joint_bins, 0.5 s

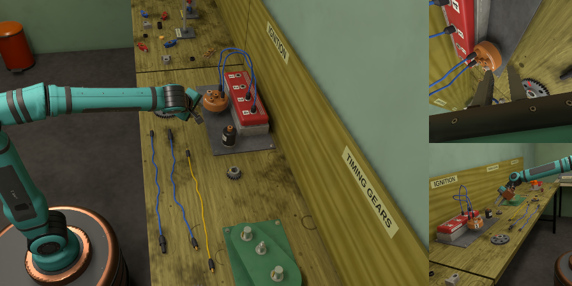R joints -11 -6 109 40 46 -139, 680 223 998, 45 56 -69, -58 -40 -71, 24. Camera 513 -836 1884, 16 69 -71, 98 -19 3

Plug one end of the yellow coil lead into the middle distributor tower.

156 130 130 152 179 158 55
